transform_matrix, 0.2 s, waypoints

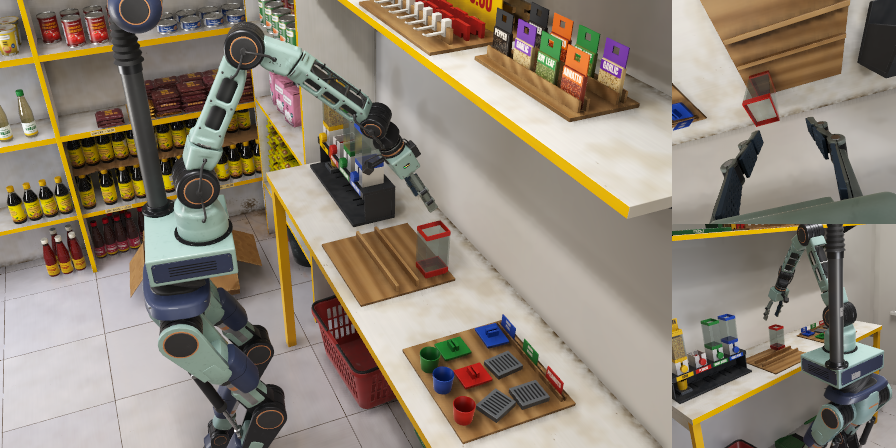R 605 -54 231, 48 6 -88, -13 99 0, 76. Base. Camera 46 -1568 1226, 17 81 -56, 97 -23 -3
matrix: -0.869 -0.130 0.477 0.605 -0.115 0.992 0.061 -0.054 -0.481 -0.002 -0.877 0.231; gripper: 0.076
base: 0.000 0.000 0.000

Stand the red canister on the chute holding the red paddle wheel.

matrix: -0.857 -0.134 0.497 0.619 -0.116 0.991 0.066 -0.092 -0.501 -0.001 -0.865 0.194
